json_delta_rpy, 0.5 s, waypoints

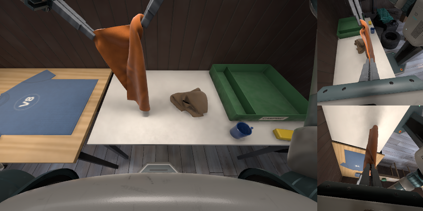R 557 46 514, -15 61 -78, -98 -18 5, 6. L 558 241 477, -12 -67 -74, -99 12 5, 3. Base. Head 0 54. Camera 129 1 640, 58 0 -82, 0 -100 0

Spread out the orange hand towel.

{"right": {"position": {"x": 9.0, "y": 2.3, "z": -8.9}, "rotation": {"roll": -3.4, "pitch": -0.5, "yaw": -10.8}, "grip": 0.04}, "left": {"position": {"x": 7.1, "y": 8.5, "z": 21.3}, "rotation": {"roll": 5.6, "pitch": -2.7, "yaw": 5.6}, "grip": 0.00}}
